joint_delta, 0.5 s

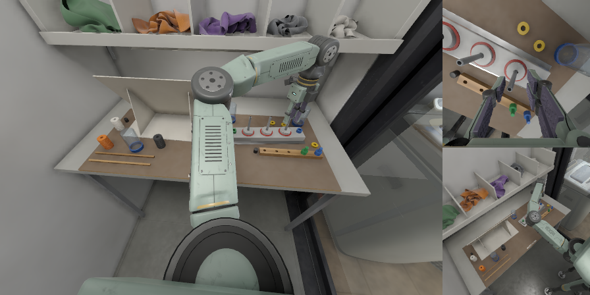R joints -15 110 89 76 70 95 -94, 759 -245 919, 0 0 -100, 53 -85 0, 38. Torso joints 578. Base. Head 5 49. Camera 234 6 1304, 66 5 -75, 8 -100 0

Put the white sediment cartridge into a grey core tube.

R500500500500500500500473 B500500500
